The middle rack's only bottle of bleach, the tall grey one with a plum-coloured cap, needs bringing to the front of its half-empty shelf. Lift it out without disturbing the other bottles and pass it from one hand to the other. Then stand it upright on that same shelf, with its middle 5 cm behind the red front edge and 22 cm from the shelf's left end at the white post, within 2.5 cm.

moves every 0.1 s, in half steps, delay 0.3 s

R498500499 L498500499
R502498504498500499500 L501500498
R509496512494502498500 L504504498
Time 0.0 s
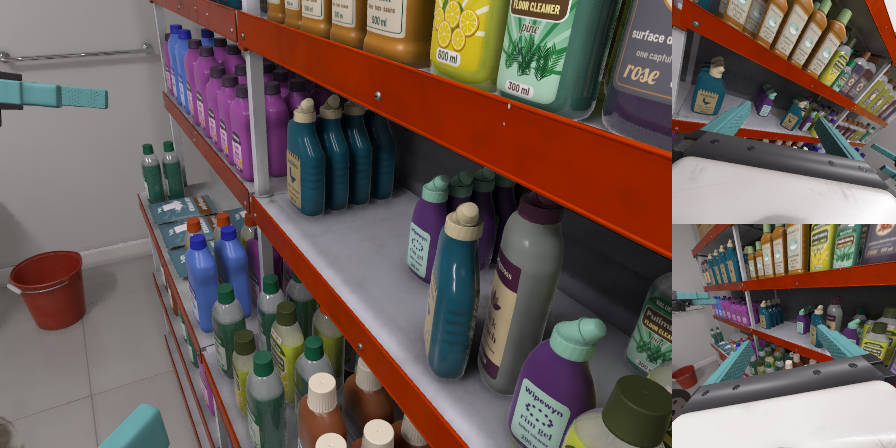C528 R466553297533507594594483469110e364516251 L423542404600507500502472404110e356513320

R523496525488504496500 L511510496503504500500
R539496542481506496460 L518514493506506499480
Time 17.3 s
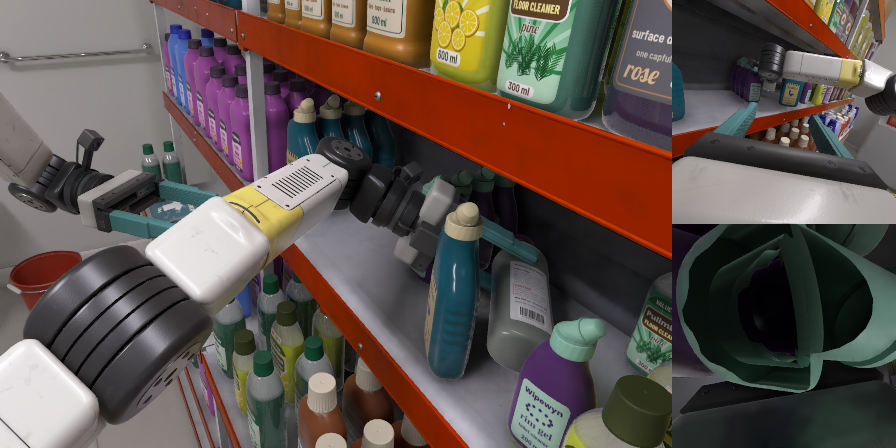C528 R560593386588540475538408488052e460566325 L452584406595504468468500405090e386515369

R498488496501502488500
R498484496502502484500
R496480499504498478500
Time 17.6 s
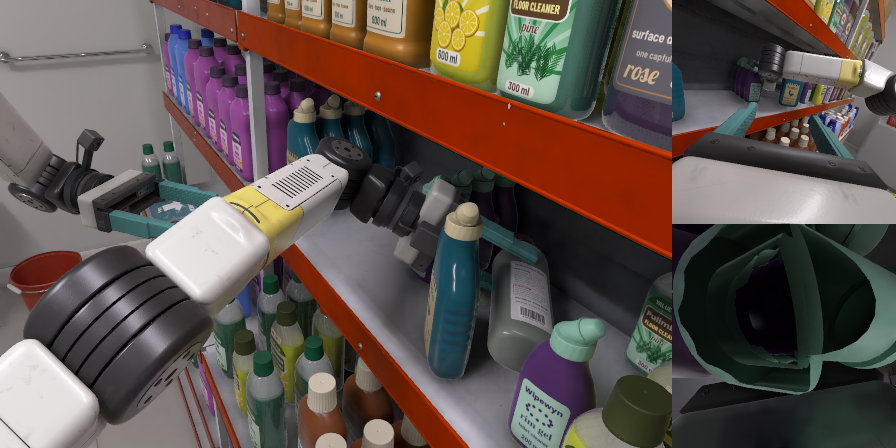C528 R561592387589537475536407488052e460566325 L452584406595504468468500405090e386515369

R494476501509496474500
R490476503515494476500
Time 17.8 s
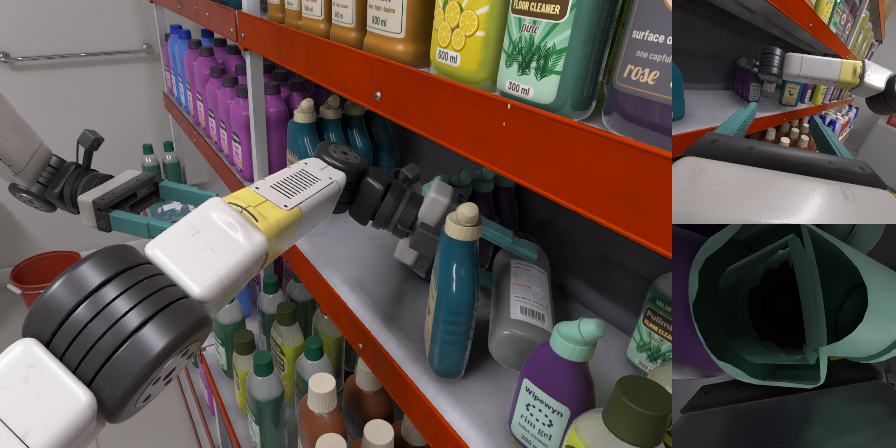C528 R561591387590534474532406487052e459565325 L452584406595504468468500405090e386515369

R485480506518492479500
R484480508522490481500
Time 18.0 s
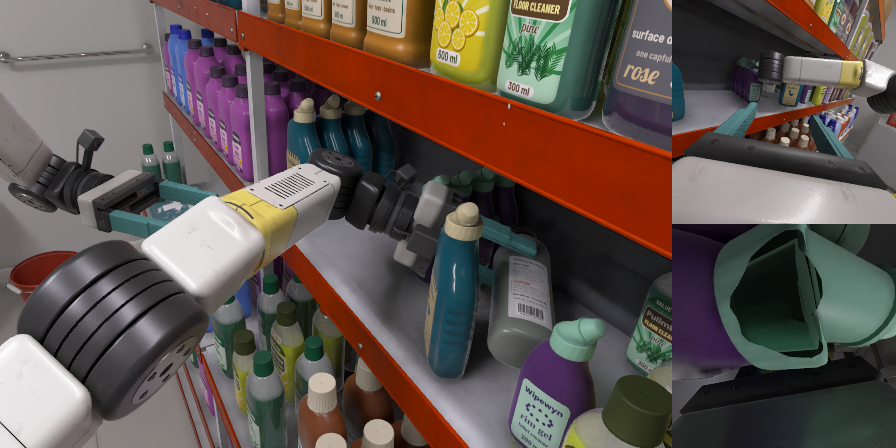C528 R560588387594524477521403484052e459562323 L452584406595504468468500405090e386515369

R484478508524490485500
R487478508524490488500
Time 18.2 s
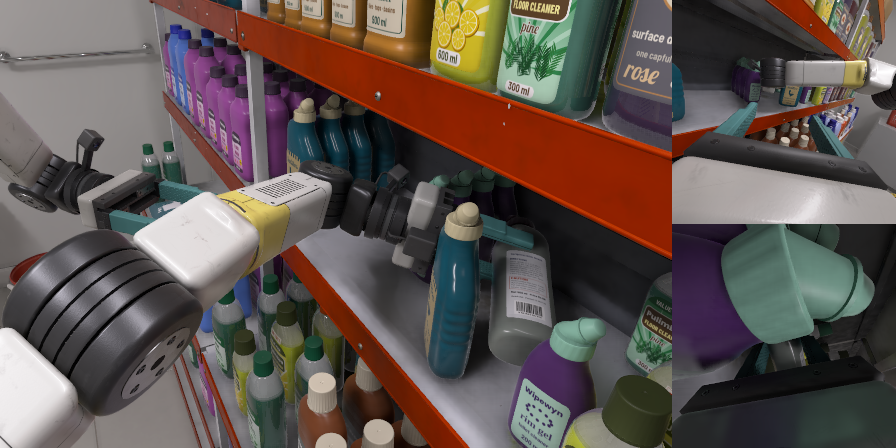C528 R559587388596519480515403480052e458559321 L452584406595504468468500405090e386515369

R488478506527490488500
R490476503528490489500
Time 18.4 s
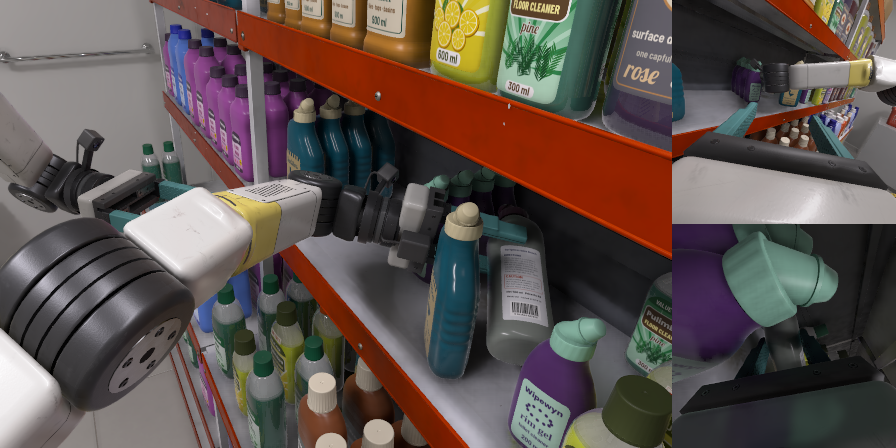C528 R557584389598513487509405470052e458555319 L452584406595504468468500405090e386515369

R490476503527492491500
R492474501527492491500
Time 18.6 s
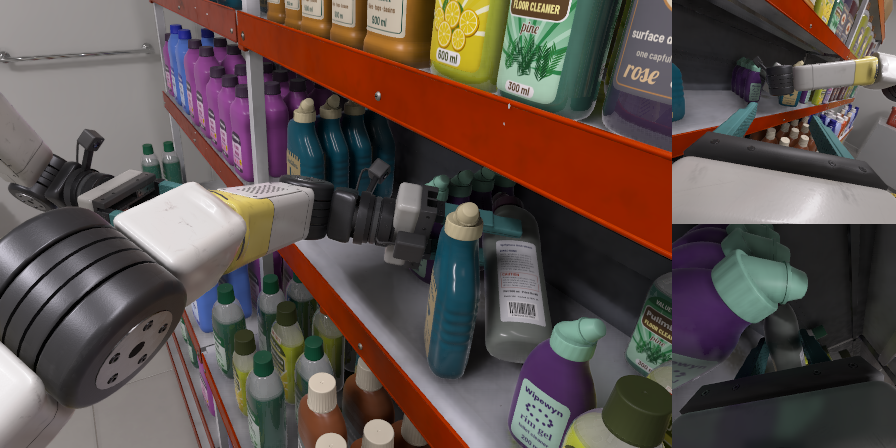C528 R556582391599510492505408460052e457552316 L452584406595504468468500405090e386515369

R492474501527492491500
R493472500529492492500
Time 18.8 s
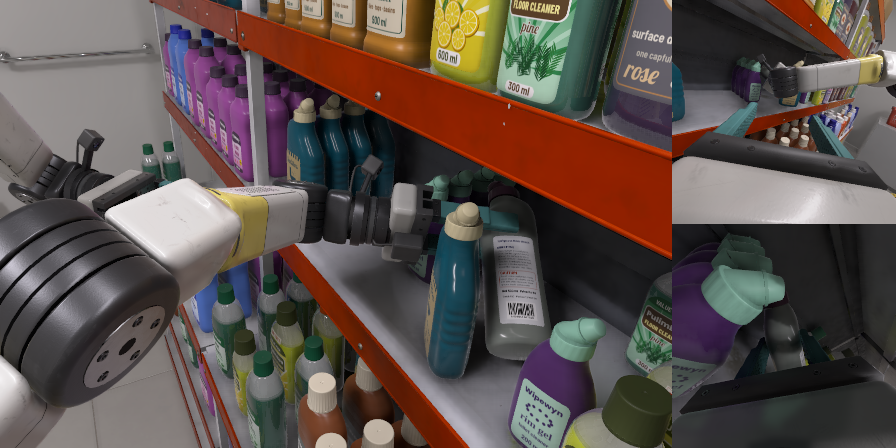C528 R555579391600507496504413451052e457550314 L452584406595504468468500405090e386515369

R492474501529492492500
R493474500529494492500
